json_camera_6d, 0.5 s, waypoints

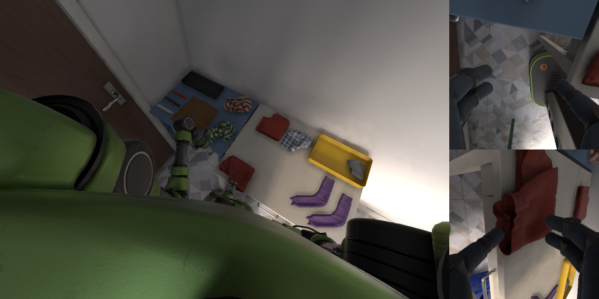R 38 204 802, 29 -37 88, 25 -86 -44, 49, tips 0 -34 146, 12 33 146, -12 33 147. L -126 5 879, -2 38 92, 88 44 -17, 75, tips 0 47 146, 12 -45 146, -12 -45 147. Base. Camera 1670, 0 -39 -92
{"right": {"position": [0.038, 0.204, 0.802], "rotation": [-0.923, -0.350, 0.159, 0.251, -0.862, -0.441], "gripper": 0.049, "thumb": [0.000, -0.034, 0.146], "index": [0.012, 0.033, 0.146], "middle": [-0.012, 0.033, 0.147]}, "left": {"position": [-0.126, 0.005, 0.879], "rotation": [0.476, -0.809, 0.345, 0.879, 0.445, -0.170], "gripper": 0.075, "thumb": [0.000, 0.047, 0.146], "index": [0.012, -0.045, 0.146], "middle": [-0.012, -0.045, 0.147]}, "base": [0.000, 0.000, 0.000]}

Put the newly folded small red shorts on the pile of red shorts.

{"right": {"position": [0.043, 0.167, 0.809], "rotation": [-0.971, 0.238, 0.014, -0.214, -0.849, -0.484], "gripper": 0.049, "thumb": [0.000, -0.034, 0.146], "index": [0.012, 0.033, 0.146], "middle": [-0.012, 0.033, 0.147]}, "left": {"position": [-0.126, 0.005, 0.878], "rotation": [0.476, -0.809, 0.346, 0.879, 0.445, -0.170], "gripper": 0.076, "thumb": [0.000, 0.047, 0.146], "index": [0.012, -0.045, 0.146], "middle": [-0.012, -0.046, 0.147]}, "base": [0.000, 0.000, 0.000]}
